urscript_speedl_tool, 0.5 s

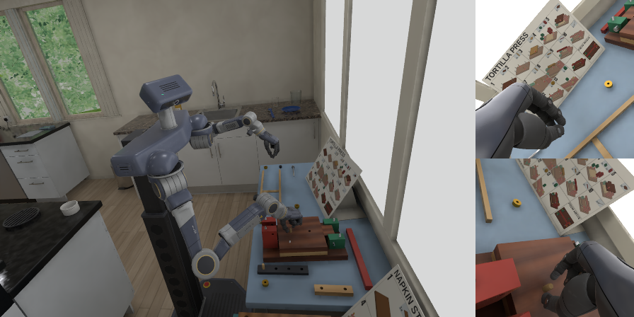R 124 790 898, 5 100 3, 80 -6 60, 11, tips 15 28 125, 16 66 125, 6 43 71, -10 41 64, -22 40 58. L 107 644 1326, 0 100 0, -95 0 31, 0, tips 15 -44 124, 24 -53 125, 6 -51 126, -10 -41 61, -22 -40 55. Base. Camera 887, -6 43 90, 99 13 0

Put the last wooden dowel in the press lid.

speedl(in_tool([-0.002, 0.004, -0.058, 0.00, 0.00, 0.00]), a=5) # right
rq_move(227) # right
set_thumb([0.000, 0.000, 0.000]) # right
set_index([0.000, 0.000, 0.000]) # right
set_middle([0.000, 0.001, 0.003]) # right
set_ring([0.000, -0.001, 0.002]) # right
set_little([0.001, -0.002, 0.004]) # right
speedl(in_tool([0.000, 0.000, 0.000, 0.00, 0.00, 0.00]), a=5) # left
rq_move(255) # left
set_thumb([0.000, 0.000, 0.000]) # left
set_index([0.000, 0.000, 0.000]) # left
set_middle([0.000, 0.000, 0.000]) # left
set_ring([0.000, 0.000, 0.000]) # left
set_little([0.000, 0.000, 0.000]) # left
set_base([0.000, 0.000, 0.000])
